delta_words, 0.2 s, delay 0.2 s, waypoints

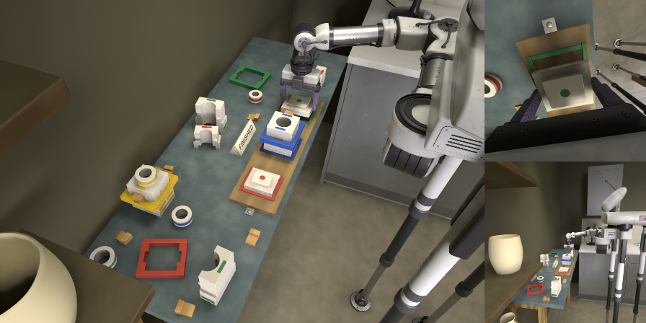R 179 770 951, 3 100 -7, 92 -5 -39, 94. Base. Camera 830, 0 74 67, 100 0 0

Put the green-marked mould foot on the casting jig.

R right 4 down 15 away 11 tipaway 0 close 10 B501500500
